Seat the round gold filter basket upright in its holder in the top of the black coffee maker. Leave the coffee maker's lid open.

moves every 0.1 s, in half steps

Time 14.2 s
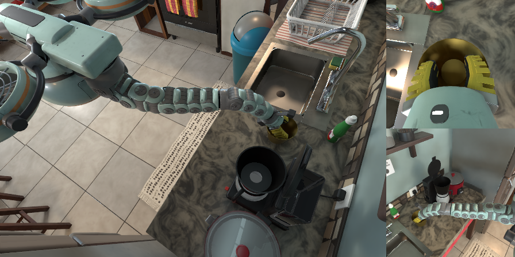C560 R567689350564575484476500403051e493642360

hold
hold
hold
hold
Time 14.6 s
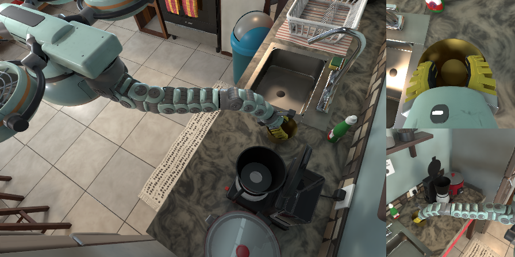C560 R567689350564575484476500403055e493642360

hold
R500500500
hold
hold
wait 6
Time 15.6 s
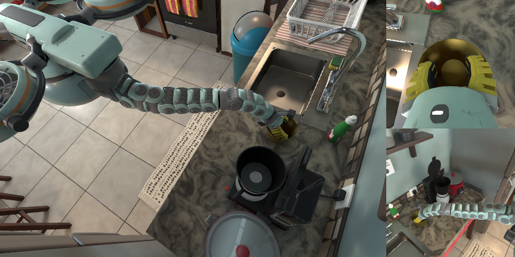C560 R567689350564575484476500403055e493643360

R500474500500502500500
R498444498
R493418489500504500500
R488406481500508500500
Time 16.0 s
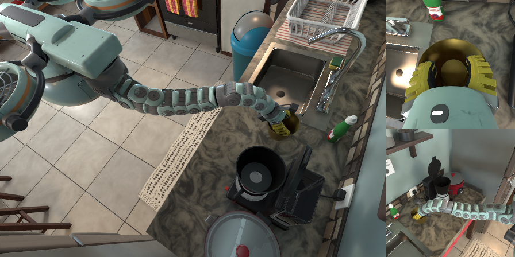C560 R565676348563575483473500404056e491641360

R481404470500512500500
R476408463500514500500
R472410459500516500500
R472410461500518502500
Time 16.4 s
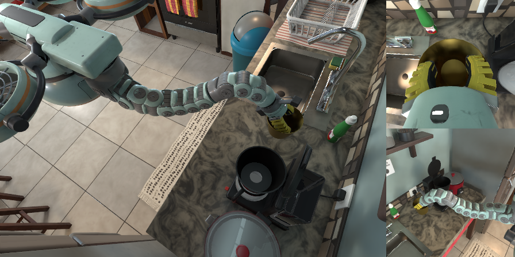C560 R560656341562575476464501407056e490634358

R470406463500516502500
R465406466500516502500
R459410468500516500500
R456410473500514500500
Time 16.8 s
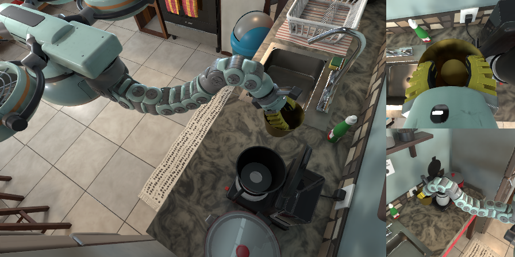C560 R552636334559575469453501412056e489622356

R455410473500514502500
R454410475500512502500
R456418477500512502500
R462430482500510502500
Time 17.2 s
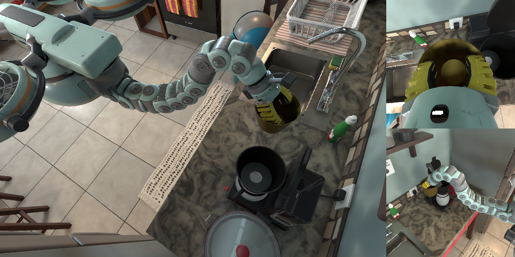C560 R543618329556575464446500416056e487610353

R477458490500506502500
hold
hold
R500500500
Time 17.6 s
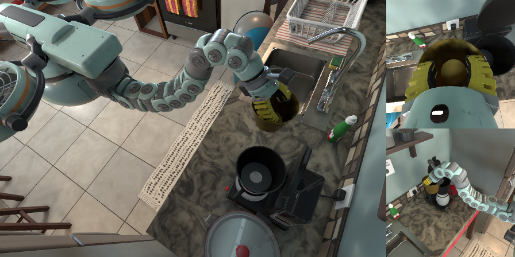C560 R541615328555575463445500417056e486605353

hold
hold
hold
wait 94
R490500477e489498475
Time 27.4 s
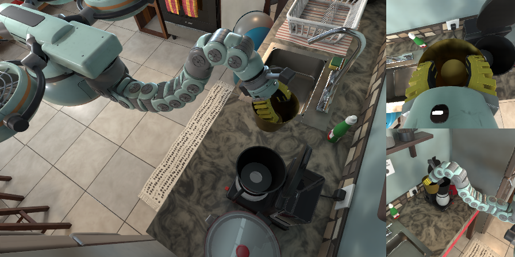C560 R541614328555575463445500417056e486605353

R481502454e477498453
R469502430502502500500e472500437
R462502422e469504432
R459496411e463502428
